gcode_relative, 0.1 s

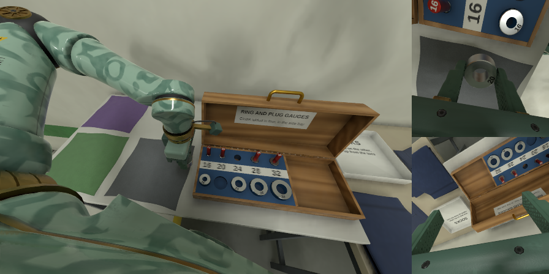R 295 -199 500, 12 1 -99, 0 100 1, 110. L 314 168 110, -1 1 -100, -97 -25 0, 41. Base. Head 23 52. Camera 145 29 483, 57 24 -78, 39 -92 0

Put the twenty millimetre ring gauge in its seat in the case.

T2 G91 G1 X-0.2 Y-19.9 Z-0.9 A0.0 B0.0 C0.0 S30.4
